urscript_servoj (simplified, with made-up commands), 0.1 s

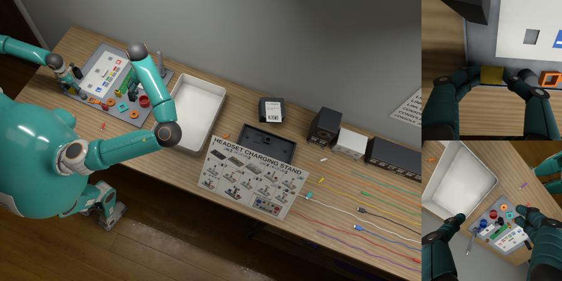R joints 107 76 -59 107 -68 108 96, 420 -239 349, 0 -2 -100, -82 58 -1, 89, tips 0 -56 146, 12 49 147, -12 49 147. L joints 69 73 -71 126 -107 77 -10, 364 234 28, 1 0 -100, 15 -99 0, 35, tips 0 26 145, 12 -26 146, -12 -26 146. Torso joints 455. Base. Camera -106 -793 1492, 38 17 -91, 52 -85 6
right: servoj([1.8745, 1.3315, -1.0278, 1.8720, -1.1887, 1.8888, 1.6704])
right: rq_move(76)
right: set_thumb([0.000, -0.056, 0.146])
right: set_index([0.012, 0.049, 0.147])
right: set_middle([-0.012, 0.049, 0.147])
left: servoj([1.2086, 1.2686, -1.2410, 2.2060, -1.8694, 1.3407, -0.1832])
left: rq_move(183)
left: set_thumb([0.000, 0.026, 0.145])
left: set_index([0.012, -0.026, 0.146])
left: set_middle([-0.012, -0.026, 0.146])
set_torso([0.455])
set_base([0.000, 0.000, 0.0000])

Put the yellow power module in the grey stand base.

right: rq_move(111)
right: set_thumb([0.000, -0.049, 0.146])
right: set_index([0.012, 0.037, 0.147])
right: set_middle([-0.012, 0.037, 0.147])
left: rq_move(214)
left: set_thumb([0.000, 0.014, 0.141])
left: set_index([0.012, -0.016, 0.144])
left: set_middle([-0.012, -0.016, 0.144])
